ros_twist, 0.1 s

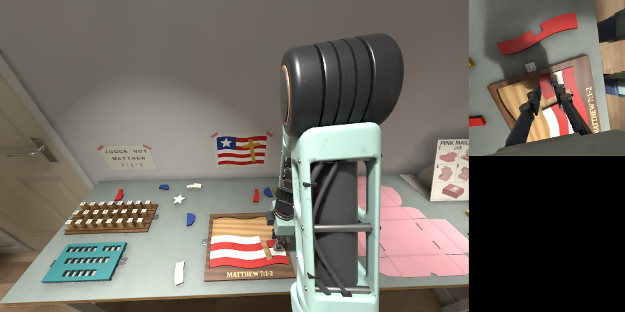R 335 -24 840, 0 -1 -100, -100 0 0, 31. Base. Camera 7 135 1491, 80 0 -60, 0 -100 0

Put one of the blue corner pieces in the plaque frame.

twist: {linear: {x: 0.019, y: -0.010, z: 0.039}, angular: {x: 0.00, y: 0.00, z: 0.00}}
gripper: {position: 0.055}
cmd_vel: {linear: {x: 0.000, y: 0.000}, angular: {z: 0.00}}
